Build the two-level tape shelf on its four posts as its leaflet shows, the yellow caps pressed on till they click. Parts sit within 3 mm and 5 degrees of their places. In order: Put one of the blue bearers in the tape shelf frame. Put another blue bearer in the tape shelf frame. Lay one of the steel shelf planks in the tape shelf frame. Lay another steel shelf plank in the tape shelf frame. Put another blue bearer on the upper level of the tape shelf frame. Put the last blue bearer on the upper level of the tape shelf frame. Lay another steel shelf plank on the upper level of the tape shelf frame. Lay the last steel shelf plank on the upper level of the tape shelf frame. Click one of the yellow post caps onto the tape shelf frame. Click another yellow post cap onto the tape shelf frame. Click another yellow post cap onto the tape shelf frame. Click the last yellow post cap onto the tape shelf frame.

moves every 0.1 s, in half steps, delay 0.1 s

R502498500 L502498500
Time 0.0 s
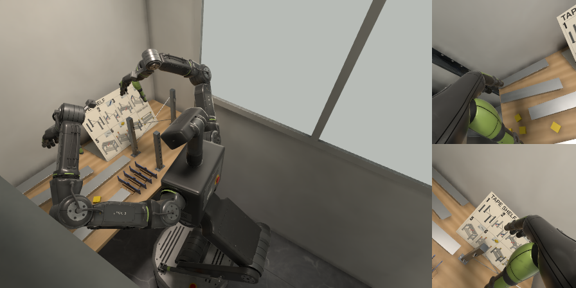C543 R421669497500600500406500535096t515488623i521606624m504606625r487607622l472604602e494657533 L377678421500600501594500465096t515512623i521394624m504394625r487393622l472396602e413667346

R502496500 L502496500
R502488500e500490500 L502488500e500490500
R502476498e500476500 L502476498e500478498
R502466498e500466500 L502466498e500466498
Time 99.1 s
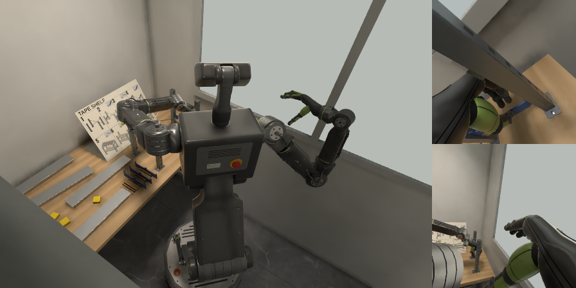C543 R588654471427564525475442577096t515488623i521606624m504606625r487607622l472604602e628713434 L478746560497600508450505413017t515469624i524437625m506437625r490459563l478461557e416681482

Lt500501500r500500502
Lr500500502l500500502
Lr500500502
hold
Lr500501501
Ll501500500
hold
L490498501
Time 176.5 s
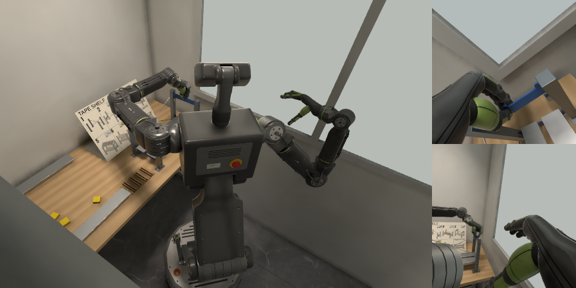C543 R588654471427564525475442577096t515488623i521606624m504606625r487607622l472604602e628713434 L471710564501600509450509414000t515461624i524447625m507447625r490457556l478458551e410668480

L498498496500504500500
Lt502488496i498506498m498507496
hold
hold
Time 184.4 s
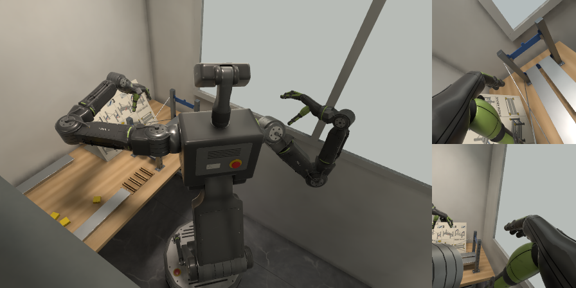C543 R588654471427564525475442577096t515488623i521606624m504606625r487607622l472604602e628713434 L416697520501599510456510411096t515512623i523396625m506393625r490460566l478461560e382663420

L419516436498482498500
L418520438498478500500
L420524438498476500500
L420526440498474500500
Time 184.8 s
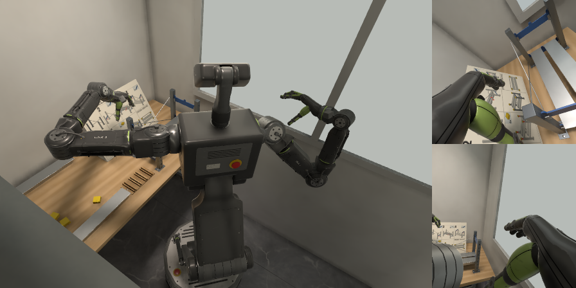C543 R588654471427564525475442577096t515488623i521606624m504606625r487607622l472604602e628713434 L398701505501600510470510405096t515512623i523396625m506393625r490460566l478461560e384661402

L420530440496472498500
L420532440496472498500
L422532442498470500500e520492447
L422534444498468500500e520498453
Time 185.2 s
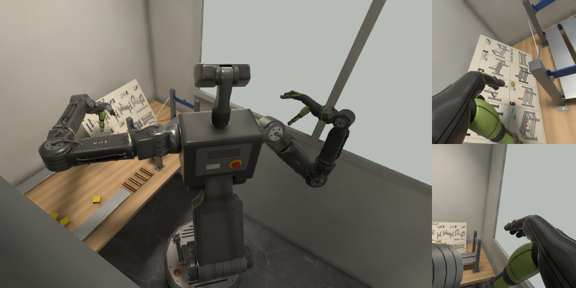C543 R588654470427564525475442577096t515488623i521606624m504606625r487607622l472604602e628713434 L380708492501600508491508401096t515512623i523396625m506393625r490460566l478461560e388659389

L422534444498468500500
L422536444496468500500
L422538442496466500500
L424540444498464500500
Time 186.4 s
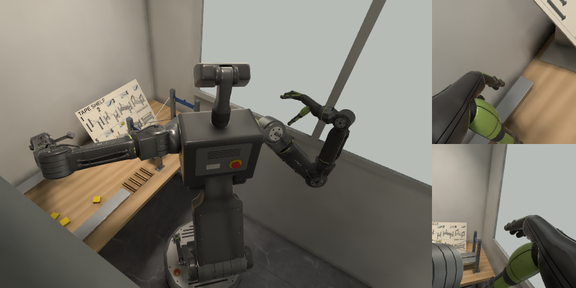C543 R588654470427564525475441577096t515488623i521606624m504606625r487607622l472604602e628713434 L331735455500600503562502422096t515512623i523396625m506393625r490460566l478461560e391657384

L439564457496466500500
L443568460496466500500
L454566470498472500500
L469558482498482502500
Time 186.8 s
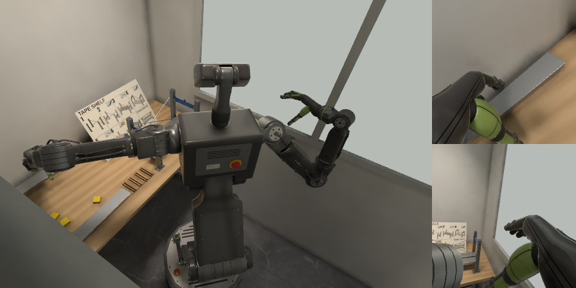C543 R588654470427564525475441577096t515488623i521606624m504606625r487607622l472604602e628713434 L317750445501600502581500441096t515512623i523396625m506393625r490460566l478461560e387661393

L485544491498492502500
L496528500
L500512502
hold
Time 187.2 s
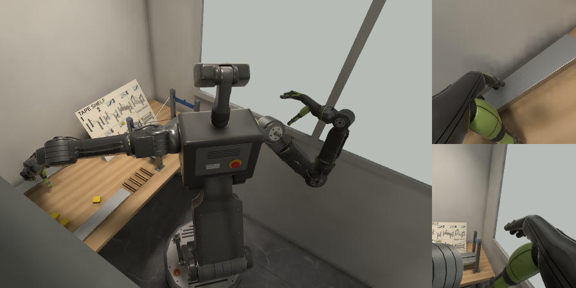C543 R588654470427564525475442577096t515488623i521606624m504606625r487607622l472604602e628713434 L313760442501600501585500448096t515512623i523396625m506393625r490460566l478461560e384665401

hold
hold
hold
Lt500505498i498497499m498493498
hold
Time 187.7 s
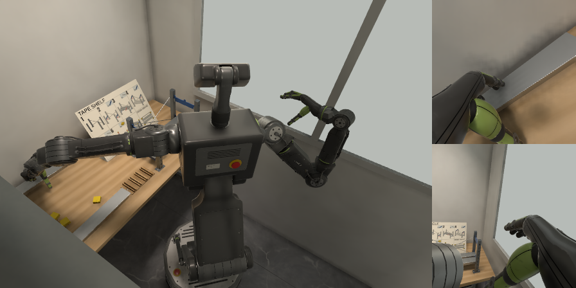C543 R588654470427564525475442577096t515488623i521606624m504606625r487607622l472604602e628713434 L313761442501600501585500448096t515512623i523396625m506393625r490460566l478461560e384665401

Li499497499m498493498
Li500497499m499494499
Li500497499
Li500497499m500496499
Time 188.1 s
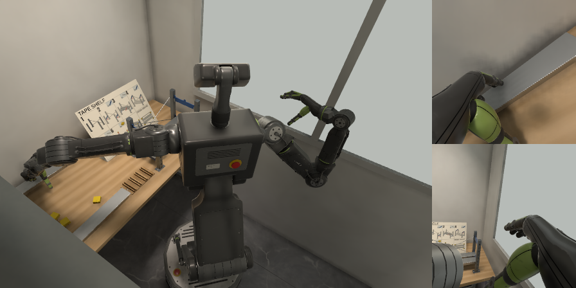C543 R588654470427564525475442577096t515488623i521606624m504606625r487607622l472604602e628713434 L313761442501600501585500448096t515517621i522392623m504384623r490460566l478461560e384665401

Li500497499m500496499
Li500497499
Li500497499
Li500497499m500498500
Lt501500500
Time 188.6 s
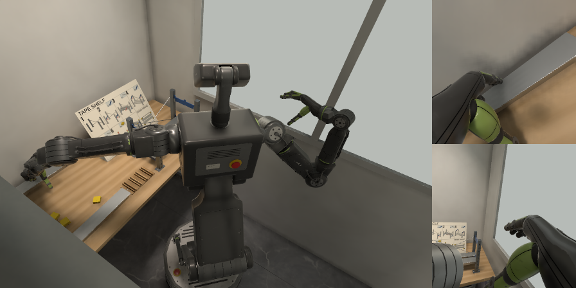C543 R588654470427564525475442577096t515488623i521606624m504606625r487607622l472604602e628713434 L313761442501600501585500448096t515517621i522388622m504379622r490460566l478461560e384665401

Li500497499m500498500
Lt500500501
Lt499500500
Li501497499
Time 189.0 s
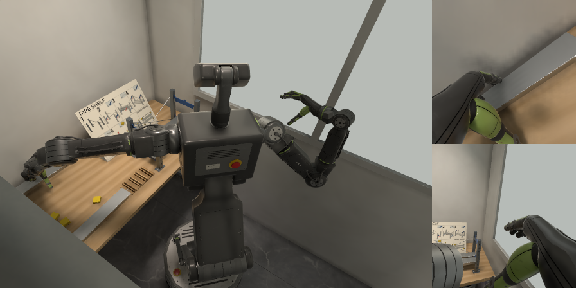C543 R588654470427564525475442577096t515488623i521606624m504606625r487607622l472604602e628713434 L313761442501600501585500448096t515517621i522385620m504377622r490460566l478461560e384665401

hold
Li501497499
hold
hold
Li500497498
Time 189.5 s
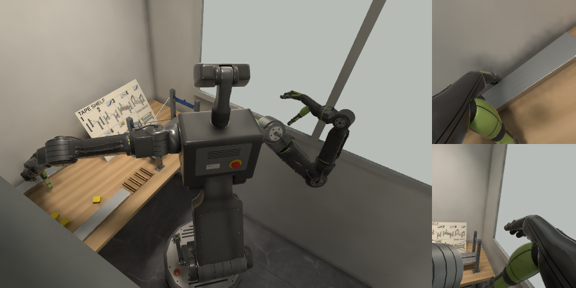C543 R588654470427564525475442577096t515488623i521606624m504606625r487607622l472604602e628713434 L313761442501600501585500448096t514517621i523382619m504377622r490460566l478461560e384665401

Li501496498
Li501496497
Li501496497
Li500497498
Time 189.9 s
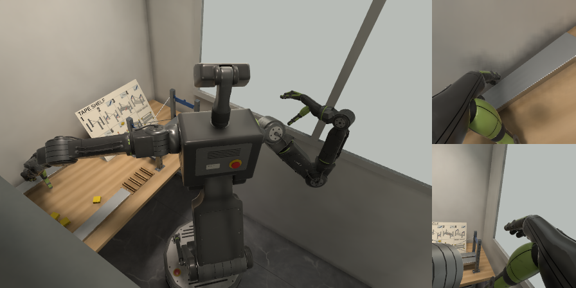C543 R588654470427564525475442577096t515488623i521606624m504606625r487607622l472604602e628713434 L313761442501600501585500448096t514517621i524378616m504377622r490460566l478461560e384665401

Li500494496
Li500494496
hold
Li500496497
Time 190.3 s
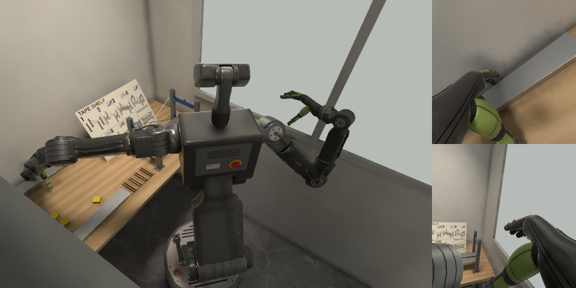C543 R588654470427564525475442577096t515488623i521606624m504606625r487607622l472604602e628713434 L313761442501600501585500448096t514517621i524372612m504377622r490460566l478461560e384665401

Li499503502
hold
Li499503502
Li500502502
Li500502502
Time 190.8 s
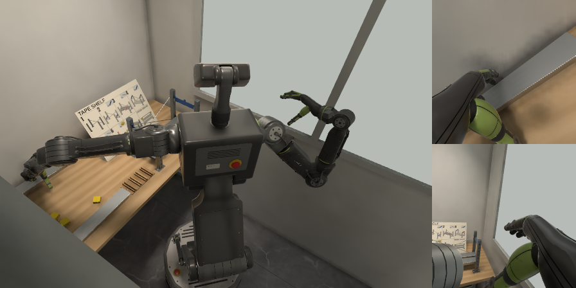C543 R588654470427564525475442577096t515488623i521606624m504606625r487607622l472604602e628713434 L313761442501600501585500448096t514517621i523373613m504377622r490460566l478461560e384665401

hold
Li500505503
hold
hold
hold
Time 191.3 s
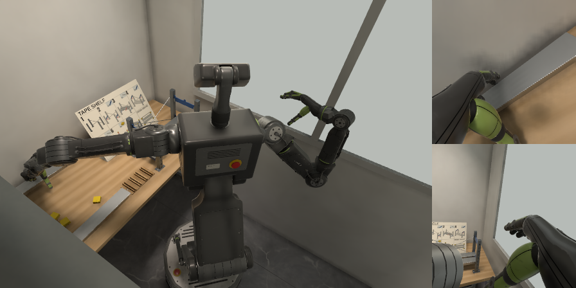C543 R588654470427564525475442577096t515488623i521606624m504606625r487607622l472604602e628713434 L313761442501600501585500448096t514517621i523379616m504377622r490460566l478461560e384665401

Li500501501
hold
L498500504500498502500i499500500
L495502508
L493504508i500498499
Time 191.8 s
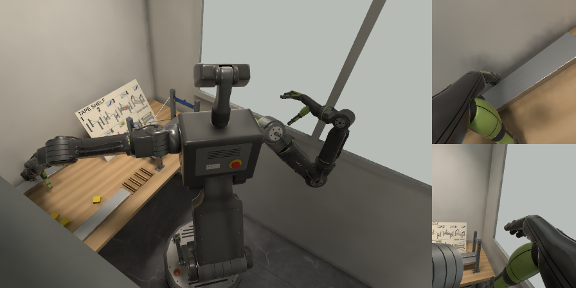C543 R588654470427564525475442577096t515488623i521606624m504606625r487607622l472604602e628713434 L312761442500600501586501449096t514517621i523380617m504377622r490460566l478461560e384665402

L495506508500498502500
L496506506
L496508506
L498508504
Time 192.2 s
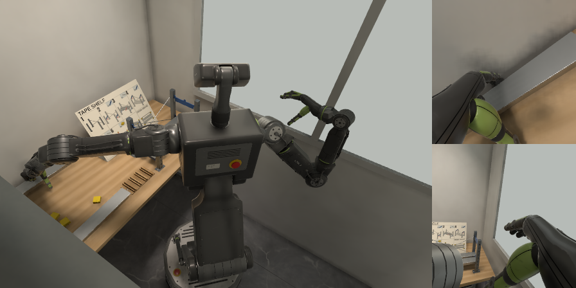C543 R588654470427564525475442577096t515488623i521606624m504606625r487607622l472604602e628713434 L311763444499600501586501450096t514517621i523378616m504377622r490460566l478461560e384667405

L500508502
L502508502
L502510502
L500508502
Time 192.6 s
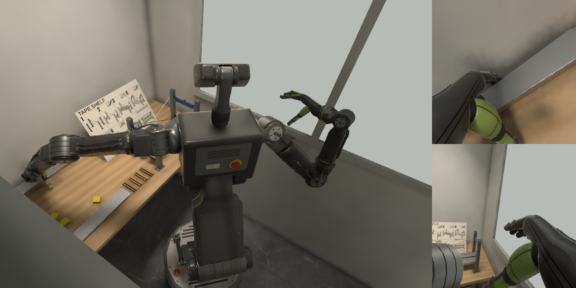C543 R588654470427564525475442577096t515488623i521606624m504606625r487607622l472604602e628713434 L310766444499600501586501449096t514517621i523378616m504377622r490460566l478461560e383668408

L500508502
L502506502
hold
hold
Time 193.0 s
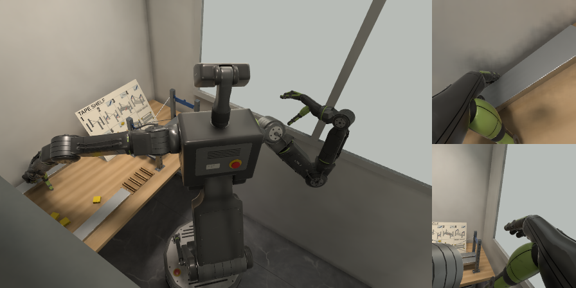C543 R588654470427564525475442577096t515488623i521606624m504606625r487607622l472604602e628713434 L310767444499600501586501450096t514517621i523377616m504377622r490460566l478461560e383670409

Li500499499
Li500498499
Li500498498
L506498502
L506498504i501497498
hold
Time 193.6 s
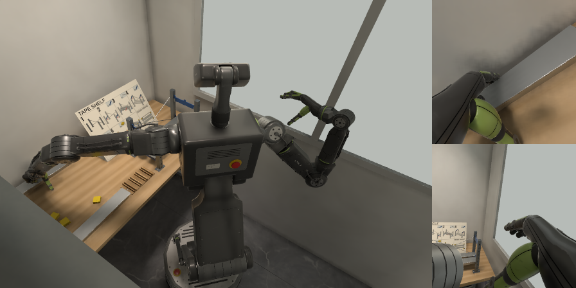C543 R588654470427564525475442577096t515488623i521606624m504606625r487607622l472604602e628713434 L311767444499600501586502450096t514517621i523377616m504377622r490460566l478461560e383669408

Li501497498
Li500501500
Lt501493503i500508505m502510503
Lt501483503i500529510m503529503
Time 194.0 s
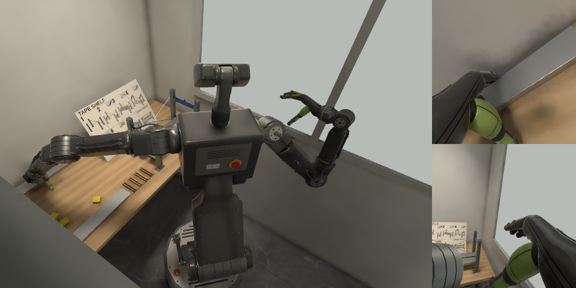C543 R588654470427564525475442577096t515488623i521606624m504606625r487607622l472604602e628713434 L311767444499600501586501449096t514517621i523377616m504377622r490460566l478461560e383669408

L504496500i500516508
L506496498t500486501m501506500
L506496496t500499502i500504502m500497501r500500499
L504494496t500504501i500507502m500498501r500501500
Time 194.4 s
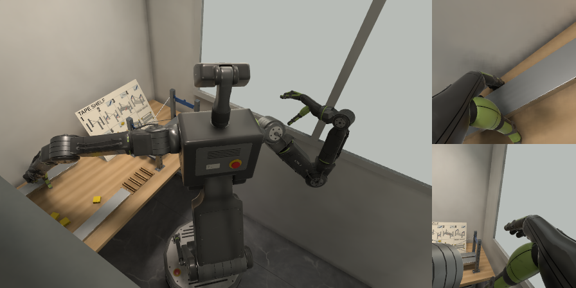C543 R588654470427564525475442577096t515488623i521606624m504606625r487607622l472604602e628713434 L311767444499600501586501449088t515500624i524395625m507399625r490460566l478461560e383669408

L502494498t499495500i500518500m500517500
L502494498t500497499i500512499m500513500
L504494498t500496498i500507497
L504494500r500499500
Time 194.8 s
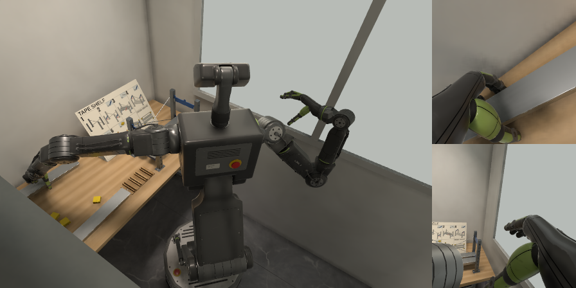C543 R588654470427564525475442577096t515488623i521606624m504606625r487607622l472604602e628713434 L312766443499600501586501449072t515497625i524411625m507409626r490460566l478461560e383668407

L504494500i500499500
Li500499501
Li500499501
hold
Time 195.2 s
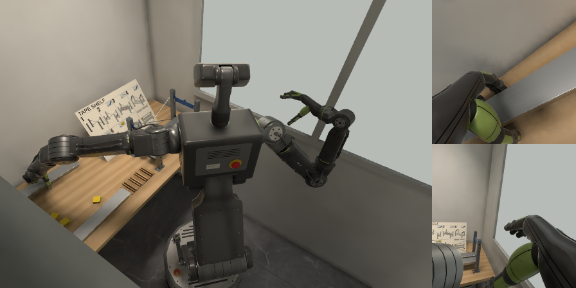C543 R588654470427564525475442577096t515488623i521606624m504606625r487607622l472604602e628713434 L312766443499600501586501449074t515497624i524409625m507409625r490460566l478461560e383667406

Lm500500499
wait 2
L500498502
L498498502500502500500
L498498504500504500500
L497498508500506500500
